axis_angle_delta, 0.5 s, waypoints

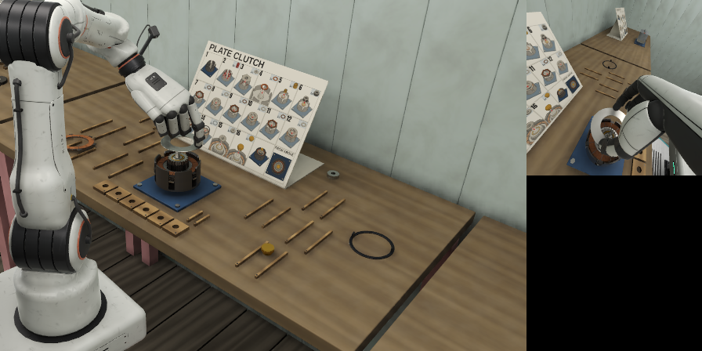R 497 171 157, 32 2 -95, 10 -99 1, 50, tips 21 18 177, 21 114 179, 9 64 89, -14 61 79, -31 59 72. Base. Camera -298 -812 802, 64 57 -51, 70 -71 7

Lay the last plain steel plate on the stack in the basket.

position: -0.8 1.1 -1.0; rotation: 0.59 0.78 0.23 1.0; gripper: 3.5; thumb: 0.0 1.3 -0.1; index: 0.1 -1.2 -0.1; middle: 0.0 0.0 0.1; ring: 0.0 0.0 0.0; little: 0.1 0.0 0.0
base: 0.0 0.0 0.0
